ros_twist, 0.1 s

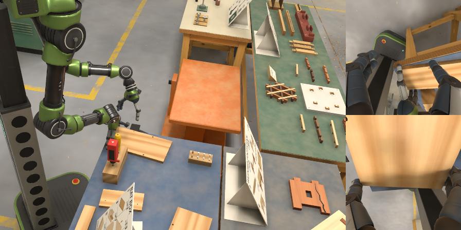R 323 -100 785, 0 0 -100, -65 -76 0, 126, tips 0 -93 134, 12 91 136, -12 88 137. L 452 -13 844, -19 -5 -98, 38 -92 -3, 112, tips 0 65 146, 12 -64 146, -12 -64 146. Base. Camera -243 -1361 2108, 46 62 -64, 84 -53 9

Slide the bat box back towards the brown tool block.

right_twist: {linear: {x: 0.000, y: 0.000, z: 0.000}, angular: {x: 0.00, y: 0.00, z: 0.00}}
right_gripper: {position: 0.126}
right_thumb: {thumb_x: 0.000, thumb_y: -0.017, thumb_z: -0.013}
right_index: {index_x: 0.000, index_y: 0.011, index_z: -0.010}
right_middle: {middle_x: 0.000, middle_y: 0.019, middle_z: -0.010}
left_twist: {linear: {x: 0.000, y: 0.000, z: 0.000}, angular: {x: 0.00, y: 0.00, z: 0.00}}
left_gripper: {position: 0.112}
left_thumb: {thumb_x: 0.000, thumb_y: 0.000, thumb_z: 0.000}
left_index: {index_x: 0.000, index_y: 0.000, index_z: 0.000}
left_middle: {middle_x: 0.000, middle_y: 0.000, middle_z: 0.000}
cmd_vel: {linear: {x: 0.000, y: 0.000}, angular: {z: 0.00}}
